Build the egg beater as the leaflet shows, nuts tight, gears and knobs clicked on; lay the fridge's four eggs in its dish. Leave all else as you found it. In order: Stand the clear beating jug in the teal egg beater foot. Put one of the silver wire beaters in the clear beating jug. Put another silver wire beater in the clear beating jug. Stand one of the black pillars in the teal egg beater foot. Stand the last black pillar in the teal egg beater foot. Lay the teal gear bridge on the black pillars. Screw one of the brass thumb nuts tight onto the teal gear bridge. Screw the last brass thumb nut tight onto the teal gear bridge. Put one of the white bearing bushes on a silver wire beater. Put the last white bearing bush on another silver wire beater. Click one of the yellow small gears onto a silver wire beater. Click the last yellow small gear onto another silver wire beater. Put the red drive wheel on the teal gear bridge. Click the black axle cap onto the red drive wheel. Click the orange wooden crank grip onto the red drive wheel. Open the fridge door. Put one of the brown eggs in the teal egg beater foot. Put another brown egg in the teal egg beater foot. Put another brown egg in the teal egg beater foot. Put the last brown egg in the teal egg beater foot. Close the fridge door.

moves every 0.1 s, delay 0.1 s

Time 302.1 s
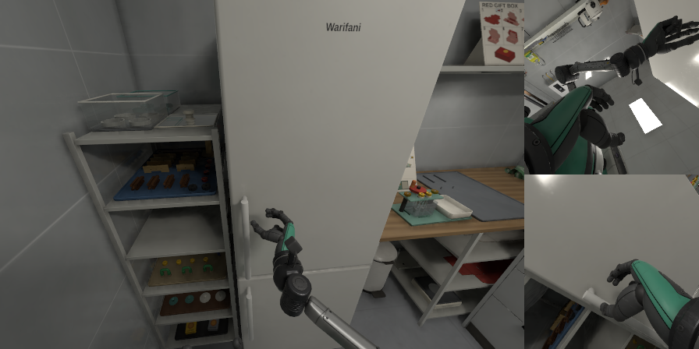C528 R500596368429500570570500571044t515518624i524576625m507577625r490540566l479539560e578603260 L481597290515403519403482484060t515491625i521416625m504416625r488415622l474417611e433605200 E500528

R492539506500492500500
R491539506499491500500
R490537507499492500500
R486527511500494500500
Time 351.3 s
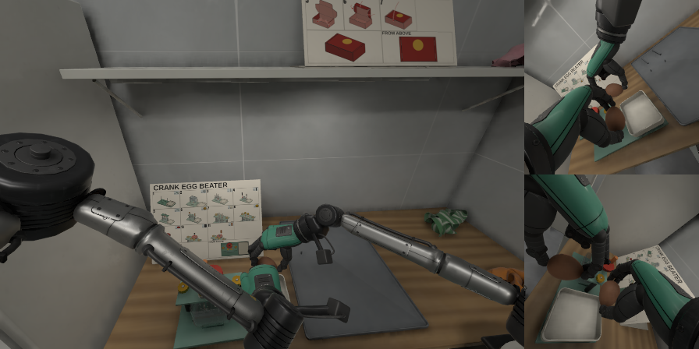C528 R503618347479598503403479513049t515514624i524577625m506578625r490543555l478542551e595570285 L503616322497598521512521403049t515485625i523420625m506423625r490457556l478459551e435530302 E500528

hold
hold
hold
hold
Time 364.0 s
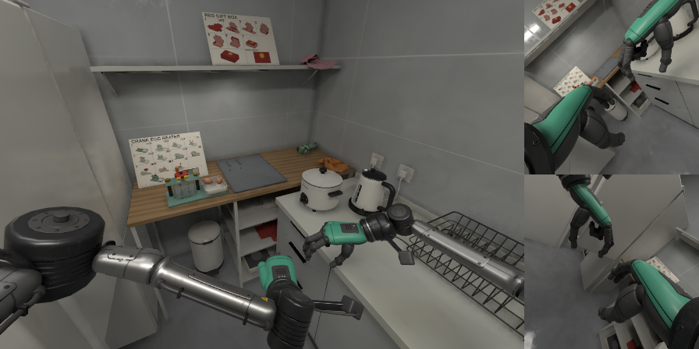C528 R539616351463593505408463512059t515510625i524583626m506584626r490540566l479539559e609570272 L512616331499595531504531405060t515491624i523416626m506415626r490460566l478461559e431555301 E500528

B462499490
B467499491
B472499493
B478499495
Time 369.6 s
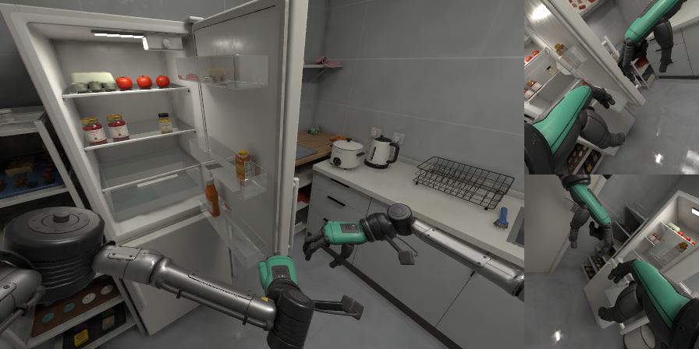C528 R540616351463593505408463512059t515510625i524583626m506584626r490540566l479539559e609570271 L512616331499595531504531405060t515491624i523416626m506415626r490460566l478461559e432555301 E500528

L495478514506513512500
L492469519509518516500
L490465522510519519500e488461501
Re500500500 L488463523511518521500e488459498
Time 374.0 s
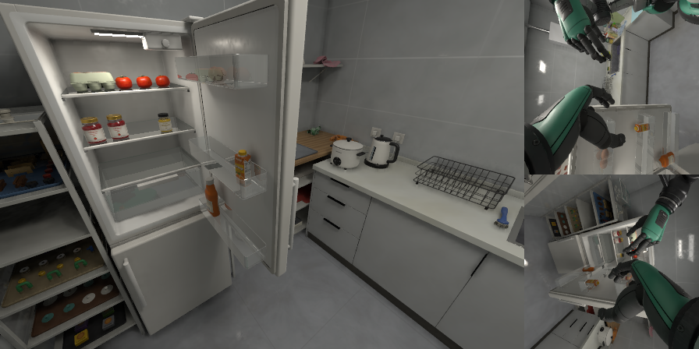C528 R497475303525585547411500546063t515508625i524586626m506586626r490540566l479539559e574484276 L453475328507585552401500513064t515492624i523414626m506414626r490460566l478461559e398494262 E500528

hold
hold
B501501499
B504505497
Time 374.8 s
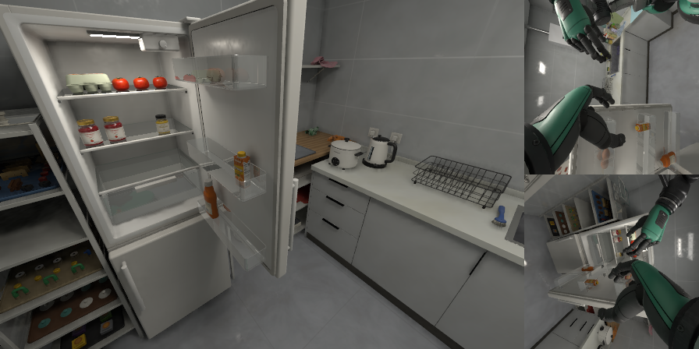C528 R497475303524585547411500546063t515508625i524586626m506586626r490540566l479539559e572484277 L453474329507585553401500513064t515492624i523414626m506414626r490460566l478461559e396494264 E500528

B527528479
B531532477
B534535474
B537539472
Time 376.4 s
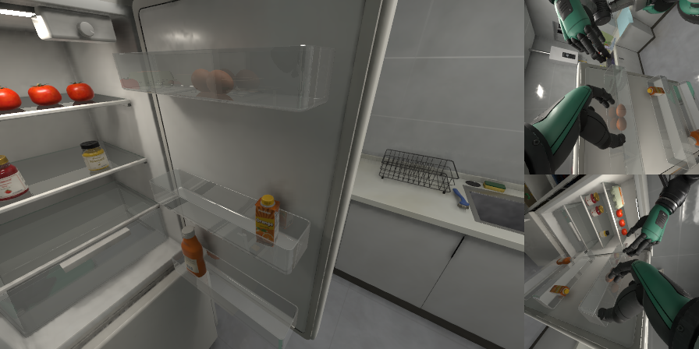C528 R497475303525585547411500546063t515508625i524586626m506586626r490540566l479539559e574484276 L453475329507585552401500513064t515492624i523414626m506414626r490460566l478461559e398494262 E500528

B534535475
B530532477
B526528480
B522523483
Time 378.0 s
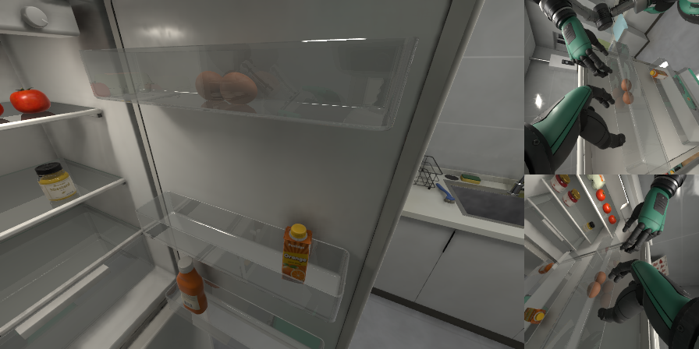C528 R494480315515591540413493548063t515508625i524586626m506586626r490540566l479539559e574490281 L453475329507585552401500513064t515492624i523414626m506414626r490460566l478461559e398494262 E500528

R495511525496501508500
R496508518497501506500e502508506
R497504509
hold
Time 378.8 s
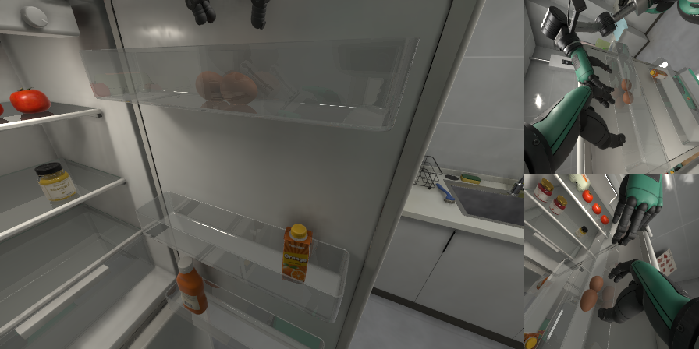C528 R490486327503595532415486551063t515508625i524586626m506586626r490540566l479539559e574495286 L453475329507585552401500513064t515492624i523414626m506414626r490460566l478461559e398494262 E500528

hold
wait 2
R501499500
hold
hold
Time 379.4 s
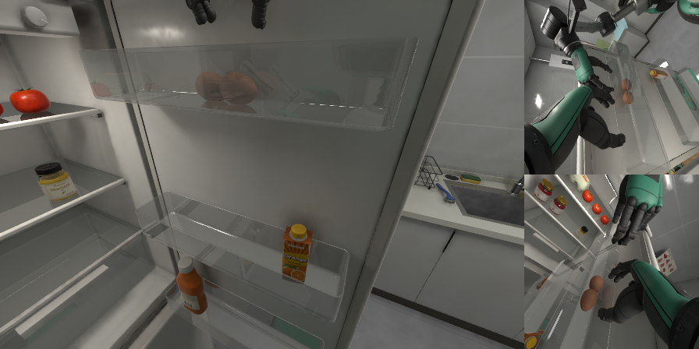C528 R490485327503595532415486551063t515508625i524586626m506586626r490540566l479539559e574495286 L453475329507585552401500513064t515492624i523414626m506414626r490460566l478461559e398494262 E500528

hold
R502509501
R504518503
R506524505500499500500
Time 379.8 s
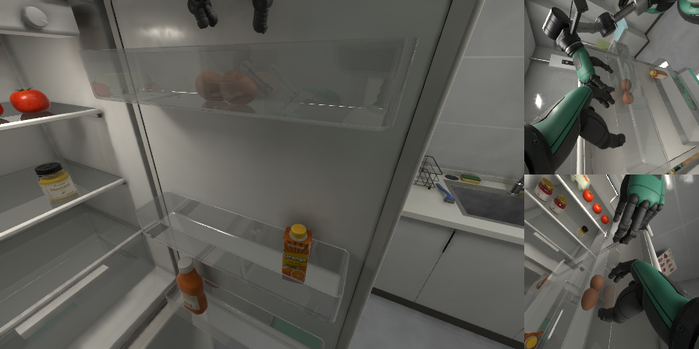C528 R491486327503595532415486551063t515508625i524586626m506586626r490540566l479539559e575496287 L453475329507585552401500513064t515492624i523414626m506414626r490460566l478461559e398494262 E500528

R507524505
R505521504
R502518502
R500516500
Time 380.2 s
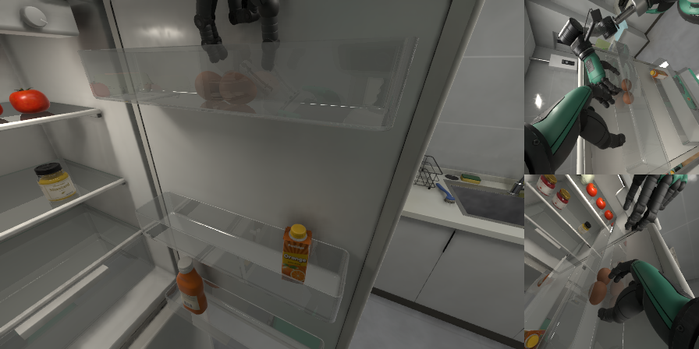C528 R493496329503595532415486550063t515508625i524586626m506586626r490540566l479539559e580502289 L453475329507585552401500513064t515492624i523414626m506414626r490460566l478461559e398494262 E500528

R500515499
R502511498
R504506497e506500497
R505502497
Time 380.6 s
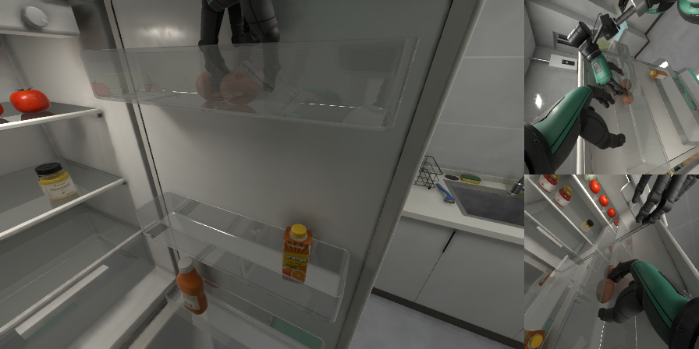C528 R493502329503595532415486550063t515508625i524586626m506586626r490540566l479539559e583505290 L453475329507585552401500513064t515492624i523414626m506414626r490460566l478461559e398494262 E500528

R505502497
R505503497
R504504497
R503506499i500499500
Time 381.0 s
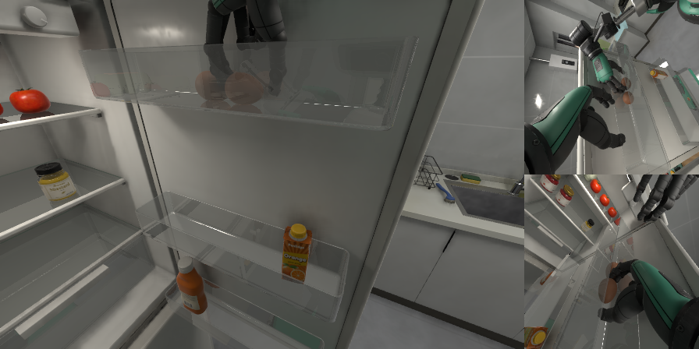C528 R495503328503595532415486550064t515508625i524587626m506586626r490540566l479539559e586505288 L453475329507585552401500513064t515492624i523414626m506414626r490460566l478461559e398494262 E500528

R501507500
hold
hold
hold
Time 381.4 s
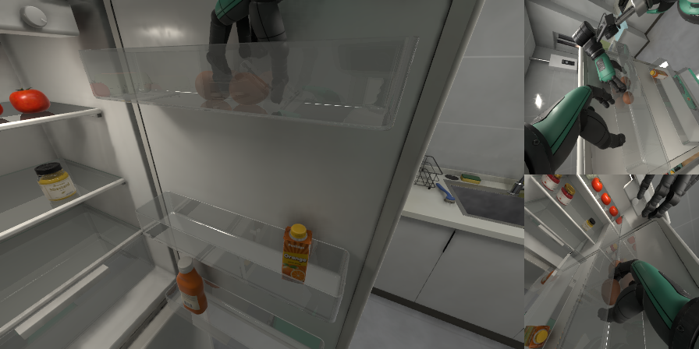C528 R496506327503595532415486550064t515508625i524586626m506587626r490540566l479539559e587507288 L453475329507585552401500513064t515492624i523414626m506414626r490460566l478461559e398494262 E500528

Rt500502500i500498500m500497500
R499500500t500504500i500496500m500495500
Rt500504500i500495500m500495500
Rt500504500i500495500m500495500
Rt500504500i500495500m500494500
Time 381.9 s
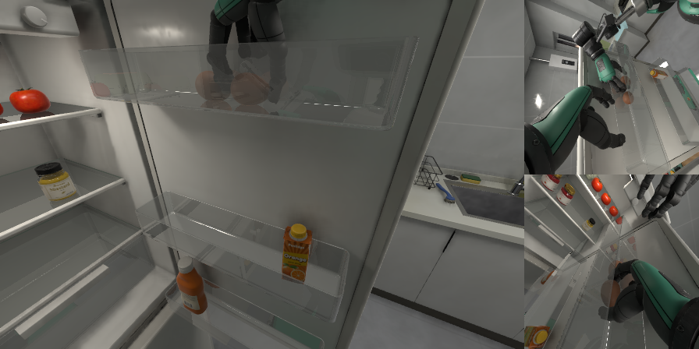C528 R496506328503595532415486550056t515511625i524582626m506582626r490540566l479539559e587506289 L453475329507585552401500513064t515492624i523414626m506414626r490460566l478461559e398494262 E500528

Rt500504500i500495500m500494500
Rt500504500i500495500m500494500
Rt500499500i500495500m500500499
Rt500503500i500499500m500498499
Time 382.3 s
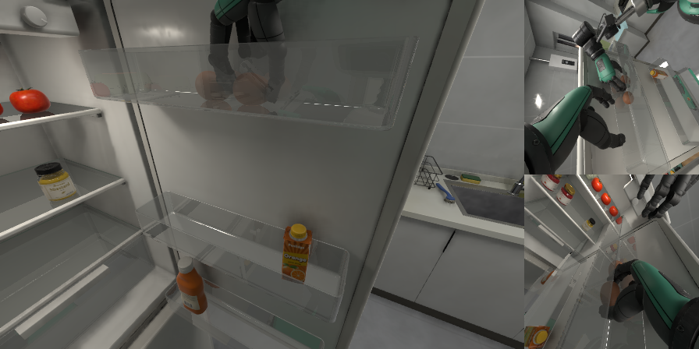C528 R496506328503595532415486550049t515513625i524577626m506577626r490540566l479539559e587506289 L453475329507585552401500513064t515492624i523414626m506414626r490460566l478461559e398494262 E500528

Rt500508499i499498499m500496498r500500498l500500499
Rt501513499i499495499m500493499r500500497l500500497
Rm500493499
Rt500510499i500495500m500492499r500500497l501500497
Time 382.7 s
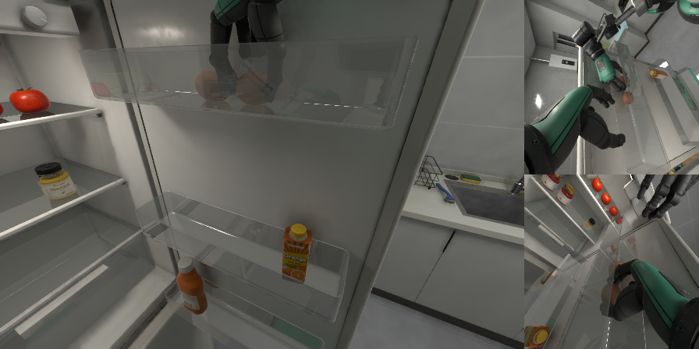C528 R496506327503595532415486550040t516519624i523572625m506575625r490540564l479539557e587506289 L453475329507585552401500513064t515492624i523414626m506414626r490460566l478461559e398494262 E500528

R499499500t500510498i500495499m500491498r500500497
Rm500491498l501501498
Rt499507499i500498500m500493499r500500497l500500498
R500500501l500500498
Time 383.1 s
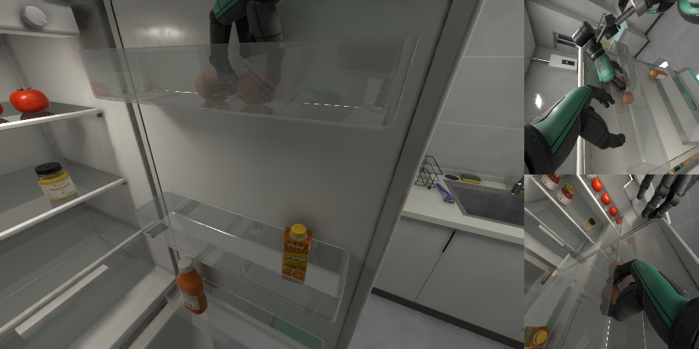C528 R495506328503595532415486550038t516518624i523570625m506574625r490540561l479540555e586506289 L453475329507585552401500513064t515492624i523414626m506414626r490460566l478461559e398494262 E500528

Rr500501497l500500498
R500500500t500508499l500501498
hold
R500499500r499501499l500501499
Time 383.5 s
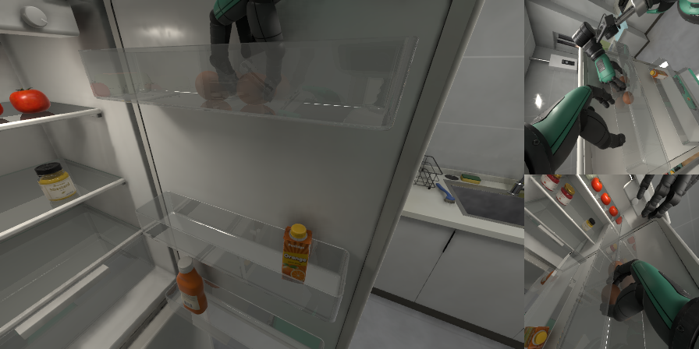C528 R495506328503595532415486550039t515518624i524570625m506574626r491541558l479540552e586506289 L453475329507585552401500513064t515492624i523414626m506414626r490460566l478461559e398494262 E500528

R500495500
R500490500
R500484499
R500479499
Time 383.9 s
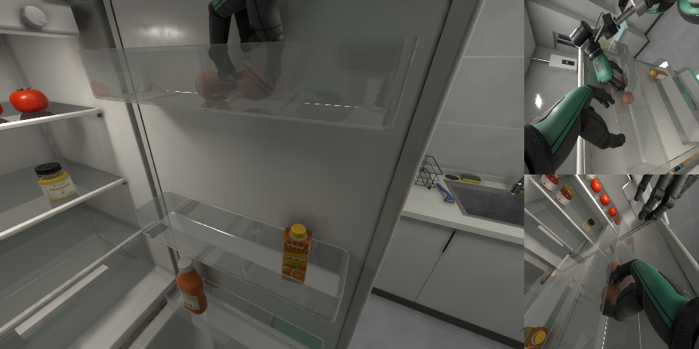C528 R495504328503595532415486550039t515518624i524570625m506574626r490542557l478541551e586506289 L453475329507585552401500513064t515492624i523414626m506414626r490460566l478461559e398494262 E500528

R499472498
R498467497t500510499m500493498r500501499l500501500 L502501500
R497462493t500511499i500497500 L513505503500497503500
R499461487t501512498i499497499m500492497r500501499e485478490 L526510506500494506500
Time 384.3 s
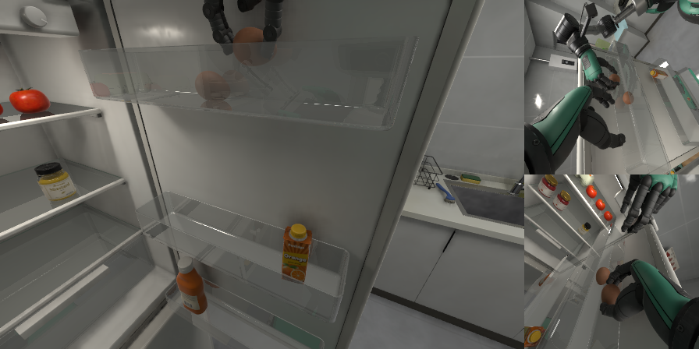C528 R495491327503595532415486551039t515518624i524570625m506574626r490542556l478542551e581501288 L454475329506585552401500512064t515493624i523414626m506414626r490460566l478461559e398494262 E500528

R513466481e498482487 L537514507500492508500
R529475477m500492498e513491487 L542515508501491509500
R539484478e523499488 L544515509501491509500
R539491480 L542515509501491508500
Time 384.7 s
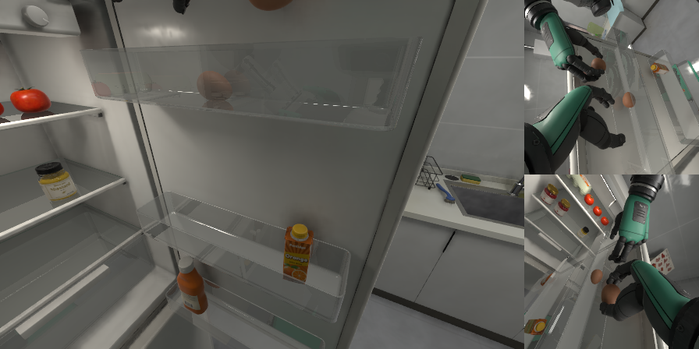C528 R501479319503595532415486550038t516518624i523570625m506573625r490543556l478542551e580494283 L468481332490585552401488501064t515493624i523414626m506414626r490460566l478461559e404490264 E500528

R531496485 L533512508501493507500
R520497490 L522509506500495505500
R508499495 L509505503500497502500
Rt499507499i500498500m500493498
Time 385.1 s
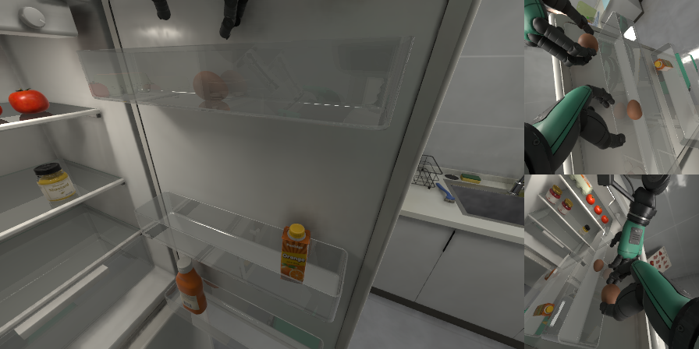C528 R513477313503595532415485550038t516519624i523570625m506574626r490543556l478542551e588496280 L479486335477583551403479491064t515492624i523414626m506414626r490460566l478461559e412485267 E500528

hold
hold
Ri500499500
hold
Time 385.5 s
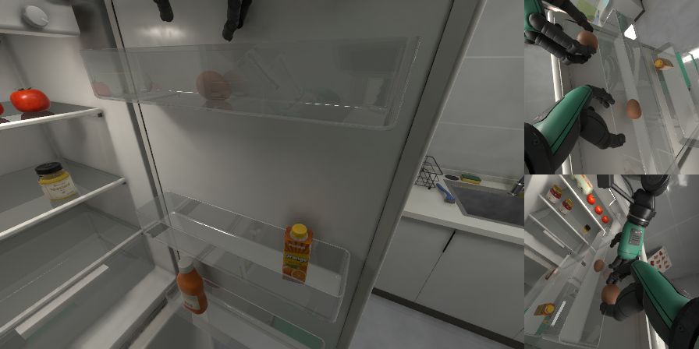C528 R513477313503595532415486550039t515518624i523570625m507573625r490543556l478542551e590496280 L480486335478583551403479491064t515493624i523414626m506414626r490460566l478461559e414485267 E500528

hold
R500499500
L499503501500504500500e498500499
L499508502500512500500
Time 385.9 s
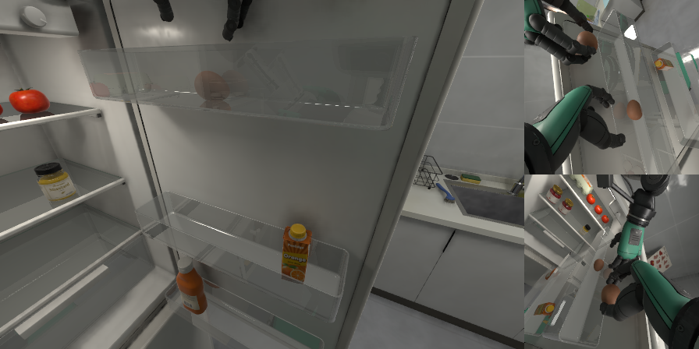C528 R513477313503595532415486550039t515518624i524570625m507573625r490543556l478542551e589496279 L480486335478583551403479491064t515493624i523414626m506414626r490460566l478461559e413485267 E500528

L499513503500517500500
L500515505500519500500
L500515505500519500500
L500515505500519500500
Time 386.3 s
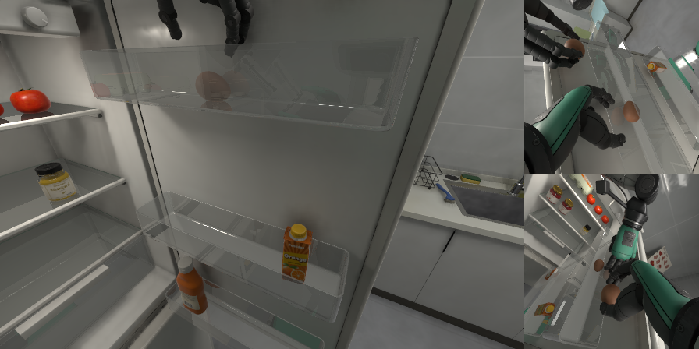C528 R513477313503595532415486550039t515518624i524570625m507573625r490543556l478542551e589496280 L480491337490583556403479515064t515493624i523414626m506414626r490460566l478461559e410489270 E500528

L500516503500515500500
L500519501500508500500e492509502
L500520500e491506499
L500518500e492506499
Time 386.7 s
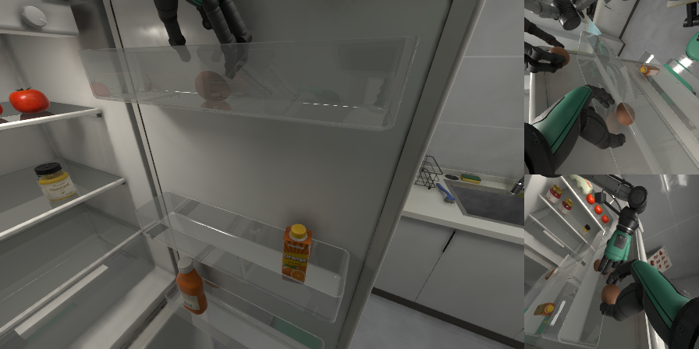C528 R513477313503595532415486550039t515518624i524570625m507573625r490543556l478542551e589496279 L480499338500583556407479531064t515493624i523414626m506414626r490460566l478461559e407494273 E500528

L500515500e493505500
L500514500
L500509500t500495500i500504500m500505500
L501505499
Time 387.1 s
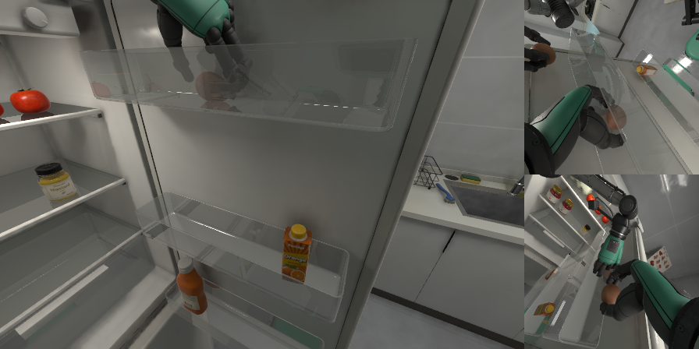C528 R513477313503595532415486550039t515518624i524570625m507573625r490543556l478542551e589496280 L480505338500583557407479531064t515493624i523414626m506414626r490460566l478461559e404496273 E500528

Lt500495500i500504500m500505500
L501501499t500496500i501504500m500506500
L501501500t500496500i501505500
L501501500t500501500i501505500m500506500
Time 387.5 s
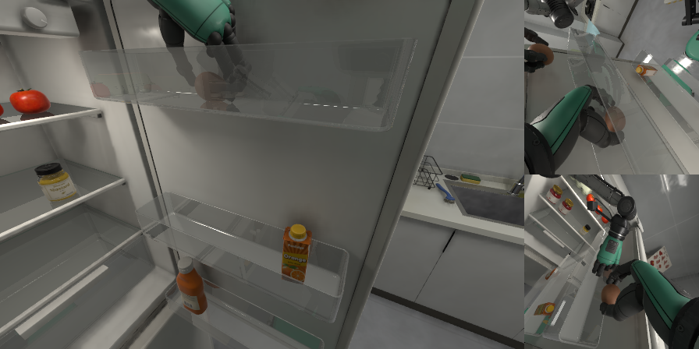C528 R513477313503595532415486550039t515518624i524570625m507573625r490543556l478542551e589496280 L481506338500583556407479531052t515487624i523419625m506421626r490460566l478461559e403497273 E500528

L501501500i500505500m500500499
Lt500498500i500501500m500501499
Lt500491499m500502499r500500499l501500499
Lt501486499i500502500m500506499r500500497l501500497
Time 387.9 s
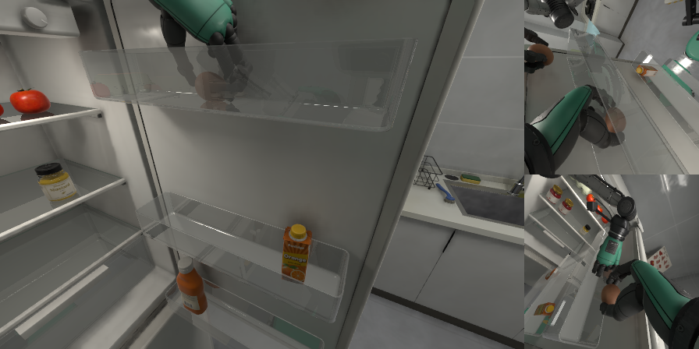C528 R513477313503595532415486550039t515518624i524570625m507573625r490543556l478542551e589496280 L481506338500583556407479531052t515489624i523421626m506422625r490460566l478461559e404497273 E500528

Li500503500
Lt501487499i500505500m500507499r500500497l501500497
L501498500r500500497
L501494500i500506499l500500498
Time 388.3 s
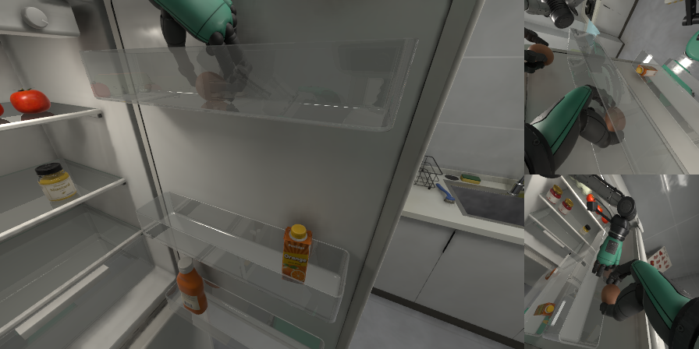C528 R513477313503595532415486550039t515518624i524570625m507573625r490543556l478542551e589496280 L481506338500583556407479531049t515486624i523421626m506423625r490460562l479461556e404497273 E500528

L501487500r500500497l500500498
L500481500
L499474499500499500500r500499497l500499498
L499468497500498500500e514486497
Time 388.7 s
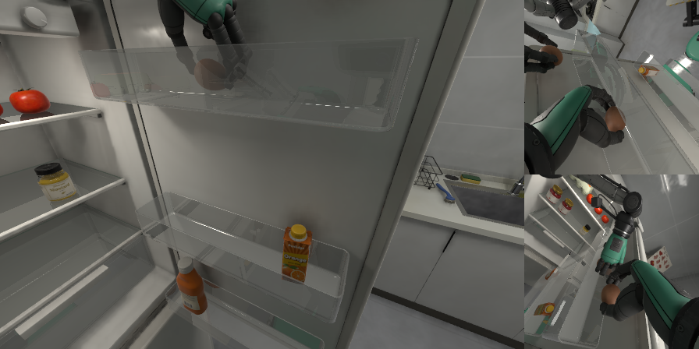C528 R513477313503595532415486550039t515518624i524570625m507573625r490543556l478542551e589496279 L481500338500583556407479531049t515486624i524421625m506423625r490460559l479461554e406495273 E500528

L499464494500494500500e515483493
L497462491500488500500r500499499l500499499e515481489
L497466489500486500500e513483488
L497473491500488500500e511486490
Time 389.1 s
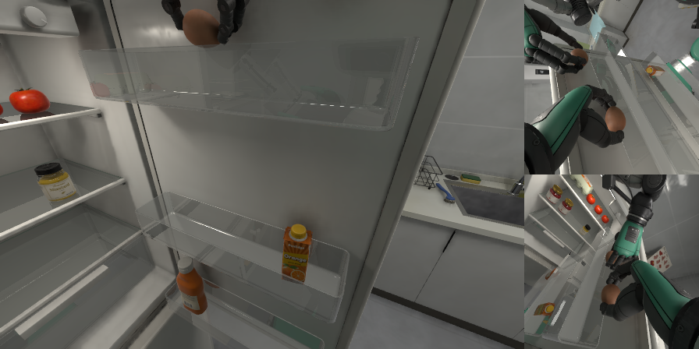C528 R513477313503595532415486550039t515518624i524570625m507573625r490543556l478542551e589496279 L481487336495583556405479523049t515486624i524421625m506423625r490459557l478459552e412489271 E500528

L498484495500493500500r499499499l500499499
L498493498
L499498500501499500500
hold
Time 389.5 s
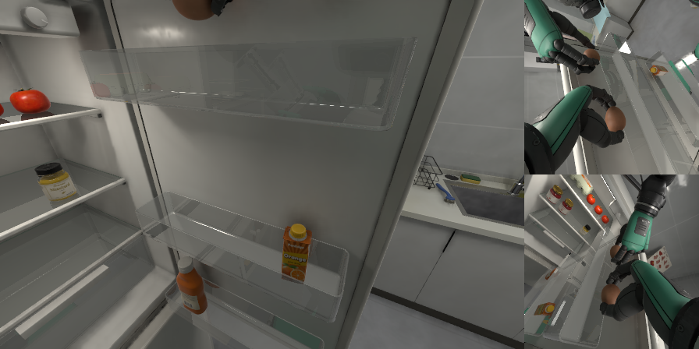C528 R513477313503595532415486550039t515518624i524570625m507573625r490543556l478542551e589496280 L479480333489583555403479512049t515486624i524421625m506423625r490458556l478458551e415485269 E500528

hold
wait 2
L500500500
hold
L500500501
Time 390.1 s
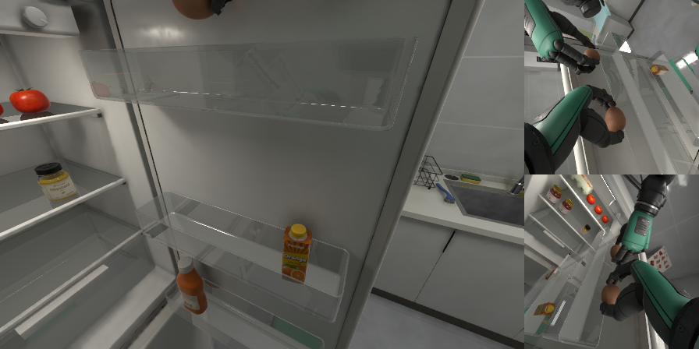C528 R513477313503595532415486550039t515518624i524570625m507573625r490543556l478542551e589496280 L479480334489583555403479511049t515486624i524421625m506423625r490458556l478458551e415485268 E500528

hold
hold
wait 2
L500500499 B499498502
B496494504
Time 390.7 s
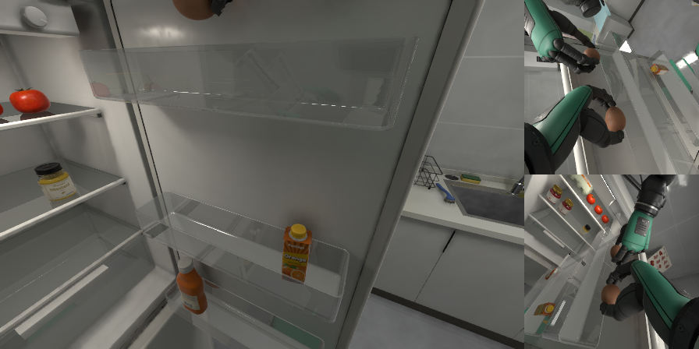C528 R513477313503595532415486550039t515518624i524570625m507573625r490543556l478542551e589496279 L479480334489583555403479511049t515486624i524421625m506423625r490458556l478458551e415485268 E500528

B493490506
B491486508
B490483511
B487480513
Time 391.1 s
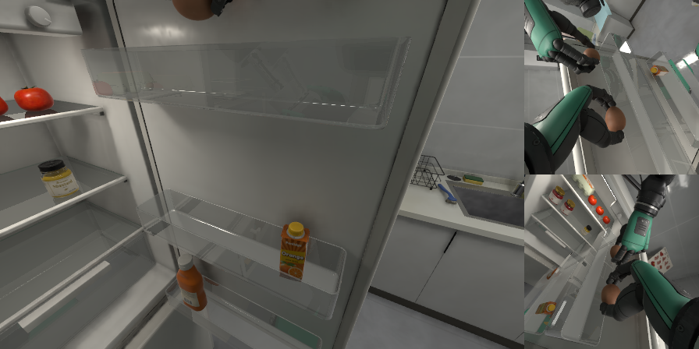C528 R513477313503595532415486550039t515518624i524570625m507573625r490543556l478542551e591496279 L479480334489583555403480511049t515486624i524421625m506423625r490458556l478458551e416485267 E500528

B485477515
B484474516
B482471518
B480469520
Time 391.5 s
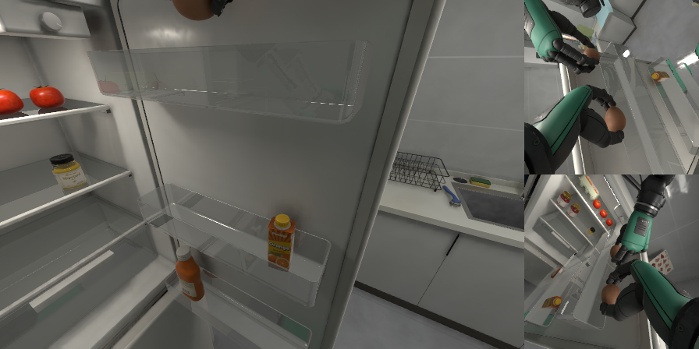C528 R513477313503595532415486550039t515518624i524570625m507573625r490543556l478542551e589496279 L479480334489583555403479511049t515486624i524421625m506423625r490458556l478458551e415485268 E500528

B479466522
B478464523
B476462524
B475460525
